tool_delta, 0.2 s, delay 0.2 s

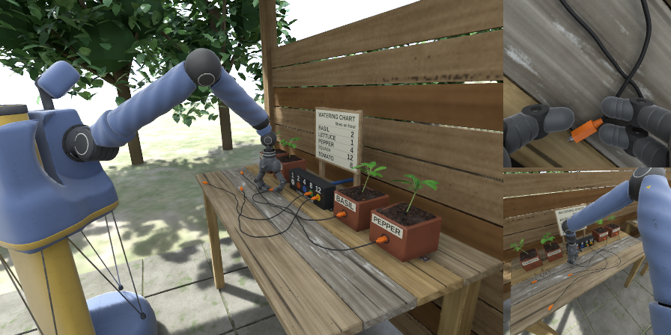R 61 518 1277, 0 100 0, -87 -1 50, 25, tips 0 -25 159, 15 23 160, -15 23 160. Base. Camera 524, -2 29 96, 100 7 0

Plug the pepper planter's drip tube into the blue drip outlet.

R498499493500500500501t500500500i500500500m500500500 B500500500
